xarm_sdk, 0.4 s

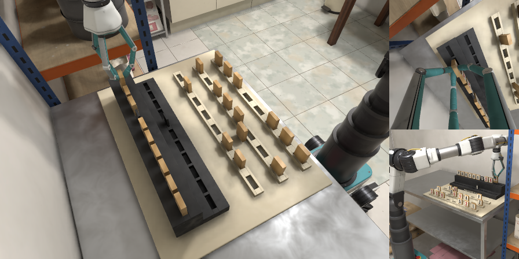R 711 -370 977, 7 2 -100, -51 86 -2, 6, tips 0 -7 197, 14 8 199, -5 0 196. Base. Camera 749 209 1457, -23 -53 -81, -89 46 -5
arm.set_servo_cartesian([711.2, -370.0, 977.0, -178.9, 4.1, -149.1])
arm.set_gripper_position(29)
arm.move_thumb(0.0, -7.3, 197.3)
arm.move_index(13.7, 8.2, 199.3)
arm.move_middle(-4.8, 0.2, 196.4)
base.move(0.0, 0.0, 0.0)

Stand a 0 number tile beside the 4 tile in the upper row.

arm.set_servo_cartesian([710.5, -369.8, 972.1, -178.8, 4.3, -149.2])
arm.set_gripper_position(0)
arm.move_thumb(0.0, 1.4, 194.1)
arm.move_index(-3.7, -4.2, 191.4)
arm.move_middle(6.7, -1.4, 192.0)
